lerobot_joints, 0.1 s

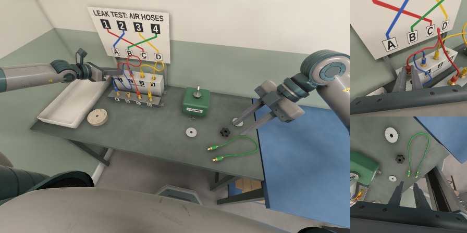R joints 54 47 -41 128 -76 99 139, 415 -168 983, -22 43 -87, -89 -45 0, 34. L joints 93 79 -115 105 -111 9 16, 681 448 944, 79 -36 -50, -41 -91 -1, 15. Torso joints 688. Camera 121 14 1403, 57 12 -81, 20 -98 0
{"right_j1.pos": 54.2, "right_j2.pos": 47.4, "right_j3.pos": -41.2, "right_j4.pos": 128.0, "right_j5.pos": -75.8, "right_j6.pos": 99.2, "right_j7.pos": 138.9, "right_grip.pos": 27, "left_j1.pos": 93.2, "left_j2.pos": 78.8, "left_j3.pos": -114.6, "left_j4.pos": 105.1, "left_j5.pos": -111.0, "left_j6.pos": 9.3, "left_j7.pos": 16.5, "left_grip.pos": 11, "t1.pos": 687.5}

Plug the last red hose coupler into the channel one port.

{"right_j1.pos": 54.4, "right_j2.pos": 47.4, "right_j3.pos": -41.1, "right_j4.pos": 128.0, "right_j5.pos": -75.6, "right_j6.pos": 99.2, "right_j7.pos": 139.1, "right_grip.pos": 27, "left_j1.pos": 94.1, "left_j2.pos": 78.5, "left_j3.pos": -115.1, "left_j4.pos": 105.4, "left_j5.pos": -109.4, "left_j6.pos": 12.1, "left_j7.pos": 15.2, "left_grip.pos": 26, "t1.pos": 686.5}
